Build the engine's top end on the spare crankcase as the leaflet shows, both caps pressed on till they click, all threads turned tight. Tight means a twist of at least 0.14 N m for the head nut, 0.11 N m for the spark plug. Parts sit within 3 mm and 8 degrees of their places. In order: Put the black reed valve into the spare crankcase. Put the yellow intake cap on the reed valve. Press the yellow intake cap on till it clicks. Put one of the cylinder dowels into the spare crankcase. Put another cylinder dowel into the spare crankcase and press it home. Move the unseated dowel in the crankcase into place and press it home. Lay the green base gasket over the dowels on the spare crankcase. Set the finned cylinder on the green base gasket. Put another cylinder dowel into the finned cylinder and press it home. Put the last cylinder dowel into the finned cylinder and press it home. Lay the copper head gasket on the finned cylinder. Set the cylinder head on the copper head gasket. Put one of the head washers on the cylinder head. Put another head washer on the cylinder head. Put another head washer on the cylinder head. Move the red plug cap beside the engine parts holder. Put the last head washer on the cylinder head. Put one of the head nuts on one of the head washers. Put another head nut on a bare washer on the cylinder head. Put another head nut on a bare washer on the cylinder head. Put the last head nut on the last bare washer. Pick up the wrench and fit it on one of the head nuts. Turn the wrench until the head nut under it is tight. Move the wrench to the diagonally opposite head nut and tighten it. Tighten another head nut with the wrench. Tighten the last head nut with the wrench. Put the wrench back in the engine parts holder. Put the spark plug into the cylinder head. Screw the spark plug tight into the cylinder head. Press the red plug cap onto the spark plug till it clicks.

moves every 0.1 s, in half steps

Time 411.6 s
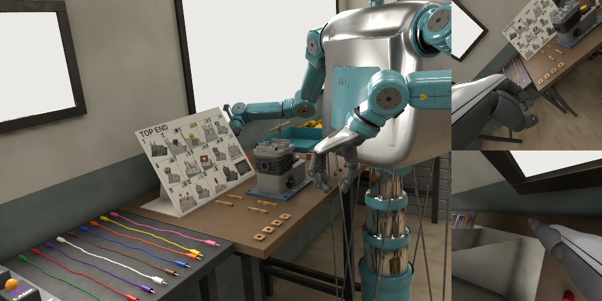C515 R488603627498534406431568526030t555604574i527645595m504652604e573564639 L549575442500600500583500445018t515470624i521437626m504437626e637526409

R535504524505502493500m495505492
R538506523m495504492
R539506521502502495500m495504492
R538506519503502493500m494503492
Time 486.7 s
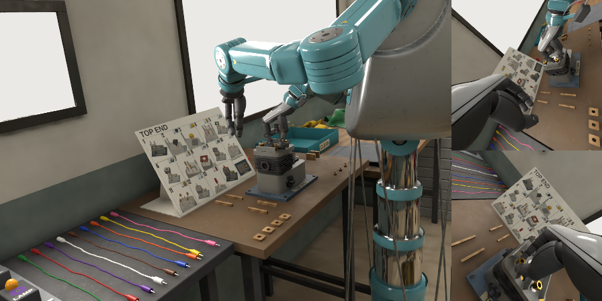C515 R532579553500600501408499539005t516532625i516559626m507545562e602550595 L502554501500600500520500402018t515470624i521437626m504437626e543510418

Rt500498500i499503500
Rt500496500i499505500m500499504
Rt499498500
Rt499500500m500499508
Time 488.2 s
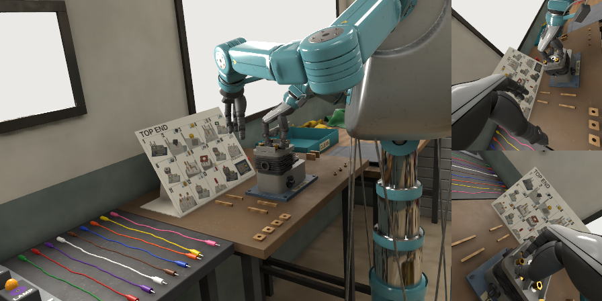C515 R532579553500600501408499539009t515530625i515564626m506543574e602550595 L502554501500600500520500402092t515507625i523399626m506400627e543510418

hold
Lt500503499
hold
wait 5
R498488499
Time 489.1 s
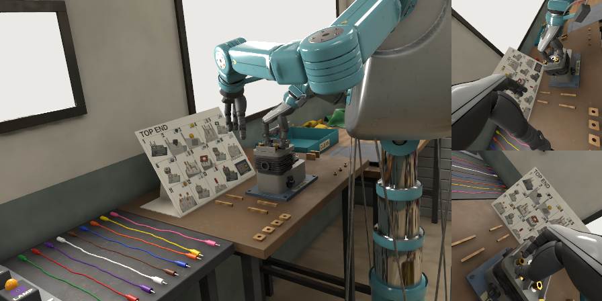C515 R532579553500600501408499539009t515530625i515564626m506543574e602550595 L502554501500600500520500402096t515512623i524394624m506394625e543510418

R498474499
R500470500
R500476500
R500486500
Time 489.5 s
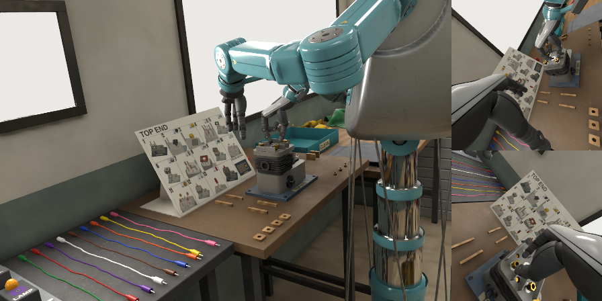C515 R532574553500600501408499539009t515530625i515564626m506543574e601549595 L502554501500600500520500402096t515512623i524394624m506394625e543510418

hold
R500498500
hold
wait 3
Rt500496501i500506501m500500505
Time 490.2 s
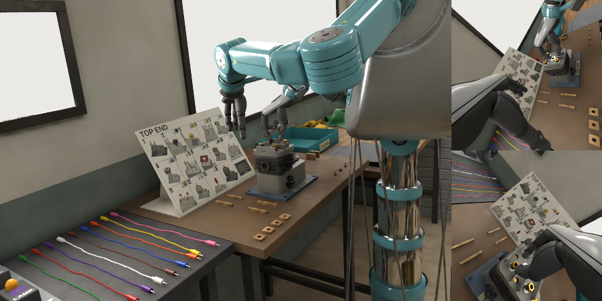C515 R532573553500600501408499539009t515530625i515564626m506543574e600549595 L502554501500600500520500402096t515512623i524394624m506394625e543510418

Rt499483502i500519502m499505523
Rt500469501i502531501m498528544
Rt500464498i502532498m499552544
Rt501473496i505522496m499552526
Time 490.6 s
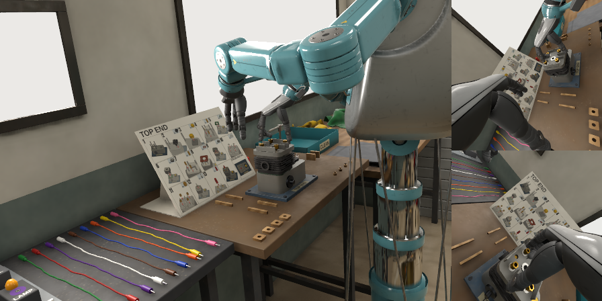C515 R532573553500600501408499539064t515502626i517594627m505567618e600549595 L502554501500600500520500402096t515512623i524394624m506394625e543510418

Ri503511497m500533509
Ri503505499m500518500
hold
hold
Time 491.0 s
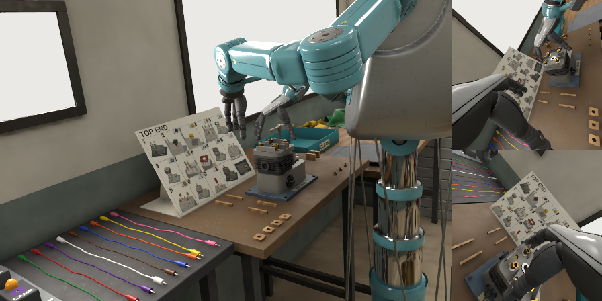C515 R532573553500600501408499539096t516487623i521605624m504605625e600549595 L502554501500600500520500402096t515512623i524394624m506394625e543510418

hold
Rm500501500
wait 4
R500498500t499501500i500499500
R502482505t499506502i500494501m500494500
R503468512499502502500t500511502i500489501m500488500
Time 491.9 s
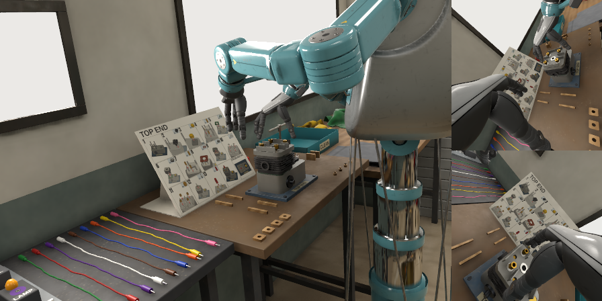C515 R532571553500600501408499539095t515490624i521598627m504603625e600549595 L502554501500600500520500402096t515512623i524394624m506394625e543510418

R510468533491506509500t500516501m500488500
R518480554483512519500t500512500i501495498m500488500e548510554
R524492570481516524500t500509499i501494499m500488500e572512569
R525498577480516526500t500510500i500491500m500488500e587508571
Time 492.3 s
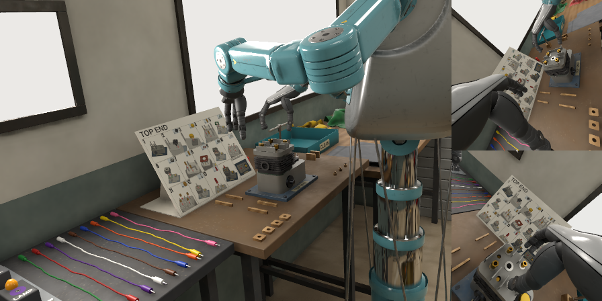C515 R535567563488599492412493546070t515505624i521590625m504589625e609550604 L502554501500600500520500402096t515512623i524394624m506394625e543509418

R525502577477516527500t500513500i500488500m500488500e596504571
R525502577477516527500t500512500i500489500m500488500e602496567
R527502578480516526500t500510500i500489500m500488500e601486562
R526502579480516526500t500509500i500493500m500495500
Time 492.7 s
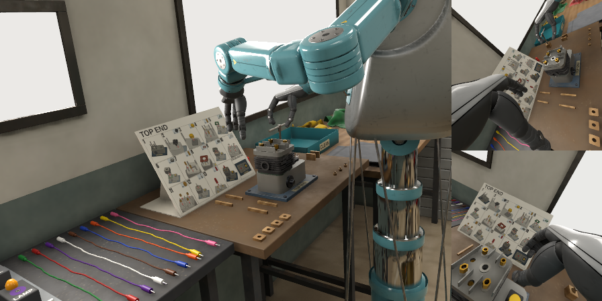C515 R540567580465591478421484559039t515520625i521575626m504572625e629549618 L502554501500600500520500402096t515512623i524394624m506394625e543509418

R524504579480516526500t500502500i500494500m500496500
R525504577478516525500t500503500i500496500
R526504575477514527500t500503499i500496499m500497499
R525504577479514528500t501516496i500489497m500494498
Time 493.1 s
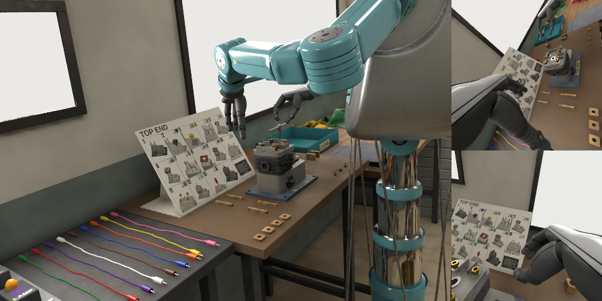C515 R545567596446578469431480570029t515524624i521569625m504569625e650542628 L502554501500600500520500402096t515512623i524394624m506394625e543510418

R525504577479516528500t500503500i500497500m500499500e577462514
R524504574480516526500t500497501i500502501m500501501
R524504574478516525500
R524504574477516527500i500503500
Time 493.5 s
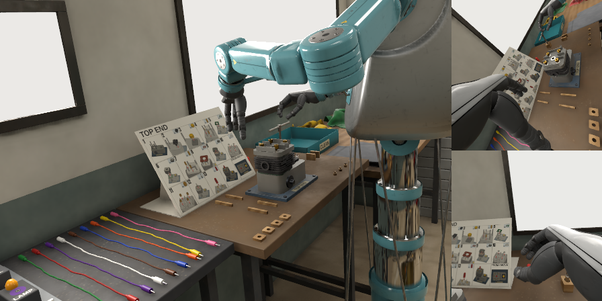C515 R549567612429561465444480580028t515525624i521568625m504569625e665535629 L502554501500600500520500402096t515512623i524394624m506394625e543510418

R524504574477516527500m500501500
R524506574480516526500
R523506576480516526500
R522506573477518527500
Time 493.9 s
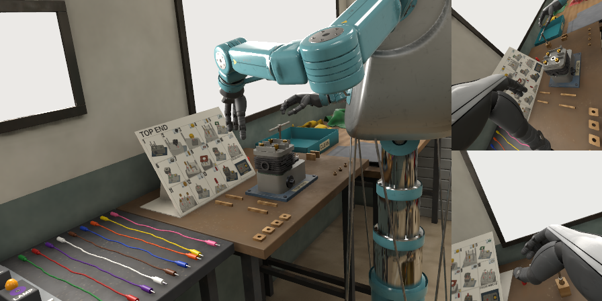C515 R553567626417543465455483588030t515524624i521569625m504569625e675539616 L502554501500600500520500402096t515512623i524394624m506394625e543510418

R522506573477518527500
R522506573480516526500
R522504573480516526500
R521506571477516527500
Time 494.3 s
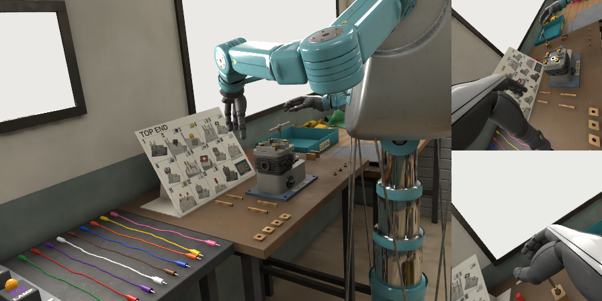C515 R558568643406518472470492595030t515524624i521569625m504569625e673546602 L502554501500600500520500402096t515512623i524394624m506394625e543510418

R520514564477516527500e456534450
R518524554481516524500e450534456
R512542542486512516500
R508560532494506508500
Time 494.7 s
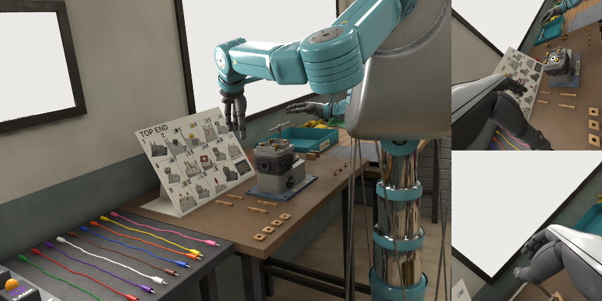C515 R562574654402501479479500598030t515524624i521569625m504569625e663552594 L502554501500600500520500402096t515512623i524394624m506394625e543510418

R504582519
R501596507
R500592500
R498578499
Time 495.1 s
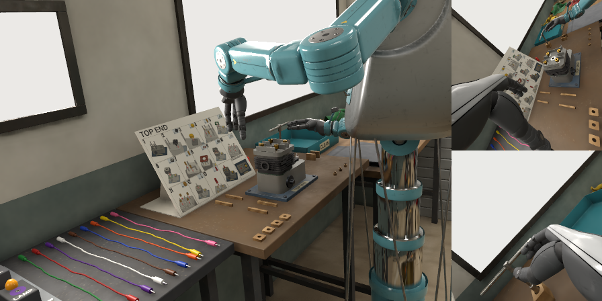C515 R562592656402500479479499598030t515524624i521569625m504569625e651556594 L502554501500600500520500402096t515512623i524394624m506394625e543510418

R490552498
R484530497498500499500
R488512497
R495504498
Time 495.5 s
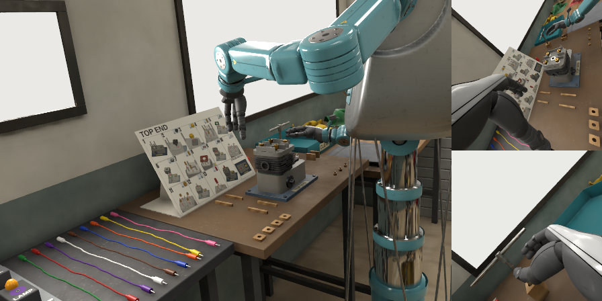C515 R560598655402500480480500598030t515524624i521569625m504569625e644557596 L502554501500600500520500402096t515512623i524394624m506394625e543510418

hold
hold
hold
hold
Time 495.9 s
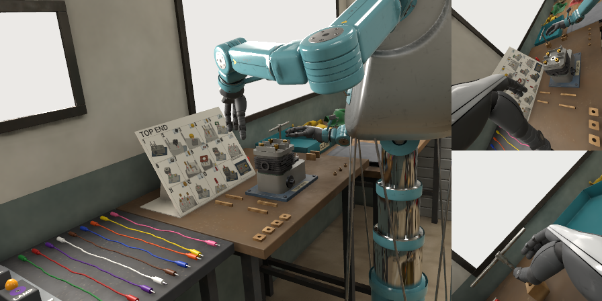C515 R559598655402500479479500598030t515524624i521569625m504569625e644557596 L502554501500600500520500402096t515512623i524394624m506394625e543510418

hold
hold
hold
hold
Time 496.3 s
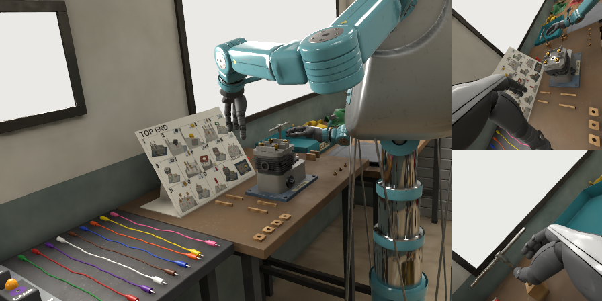C515 R559598655402500479479500598030t515524624i521569625m504569625e644557596 L502554501500600500520500402096t515512623i524394624m506394625e543510418

hold
hold
hold
hold
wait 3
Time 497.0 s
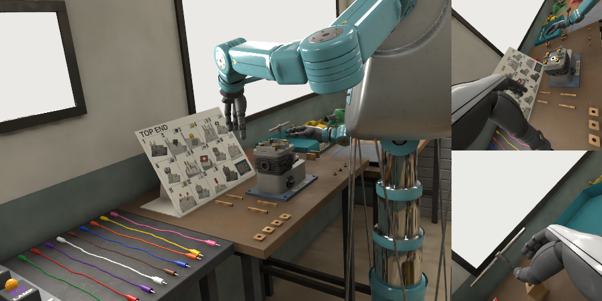C515 R559598655402500479479500598030t515524624i521569625m504569625e644557596 L502554501500600500520500402096t515512623i524394624m506394625e543510418

hold
hold
R486500498
R471500496
R464500493
